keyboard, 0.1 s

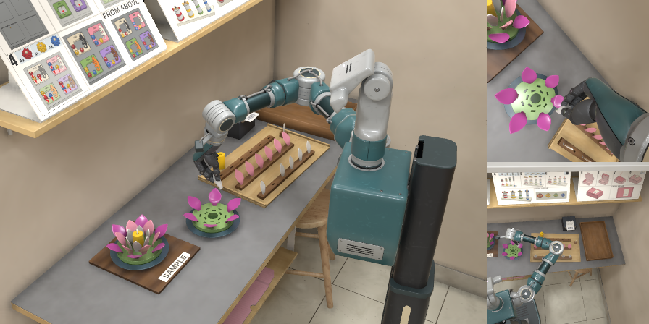R -85 994 1397, 38 92 -6, -81 36 47, 0, tips 15 41 124, 23 54 125, 4 51 125, -10 43 55, -22 42 51. Base. Camera 1125, 0 56 83, 100 0 0

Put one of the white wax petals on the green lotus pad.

> a12 f16 s9 l1
